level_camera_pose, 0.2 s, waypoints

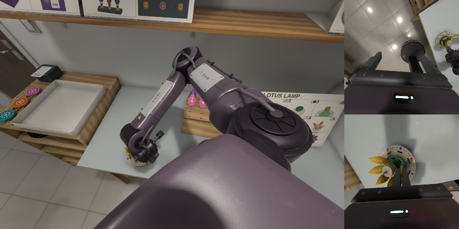R -131 633 240, -20 92 33, 80 35 -49, 3. L -460 295 -8, 0 100 0, 71 0 71, 110. Base. Head -45 54. Camera 716, 0 81 59, 100 0 0
R467658310480592533580535451003 L385574248500600500571500571110 B500500500 E500500

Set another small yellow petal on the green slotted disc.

R468660310478591535579538452016
